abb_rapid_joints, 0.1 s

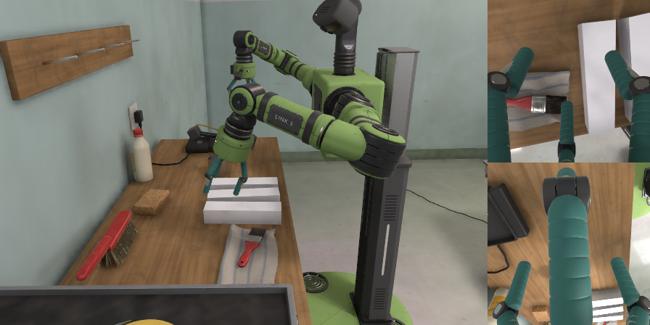R joints 111 71 -80 119 -68 112 -55, 359 -300 185, 0 0 -100, -95 -31 0, 102. L joints 112 90 -93 121 97 -85 -129, 412 366 127, 32 -15 -93, 29 -92 25, 74. Torso joints 614. Camera 324 1224 519, 3 -93 -36, -100 -2 -3
T_ROB_R: MoveAbsJ [110.9,70.6,-80.4,119.4,-68.4,111.7,-54.6], vmax, fine, tool0;
T_ROB_R: g_MoveTo 102.0;
T_ROB_L: MoveAbsJ [111.6,90.3,-93.2,120.5,97.1,-85.0,-129.1], vmax, fine, tool0;
T_ROB_L: g_MoveTo 73.6;
Set_torso [613.6];

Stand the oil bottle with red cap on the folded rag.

T_ROB_L: MoveAbsJ [108.7,86.8,-93.5,128.9,89.7,-70.7,-112.1], vmax, fine, tool0;
T_ROB_L: g_MoveTo 87.5;
